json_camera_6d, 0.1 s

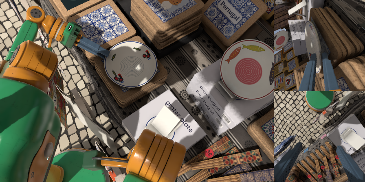R 16 166 503, -3 40 92, 20 -90 40, 80. L -103 -118 840, 86 43 27, -41 26 87, 13. Camera 1600, 2 -40 -92
{"right": {"position": [0.016, 0.166, 0.503], "rotation": [-0.979, -0.197, 0.058, 0.204, -0.895, 0.397], "gripper": 0.080}, "left": {"position": [-0.103, -0.118, 0.840], "rotation": [-0.309, 0.863, -0.401, -0.408, 0.261, 0.875], "gripper": 0.013}}

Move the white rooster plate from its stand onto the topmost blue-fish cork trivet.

{"right": {"position": [0.016, 0.166, 0.503], "rotation": [-0.979, -0.197, 0.059, 0.204, -0.895, 0.396], "gripper": 0.080}, "left": {"position": [-0.119, -0.124, 0.840], "rotation": [-0.309, 0.866, -0.394, -0.406, 0.255, 0.878], "gripper": 0.013}}
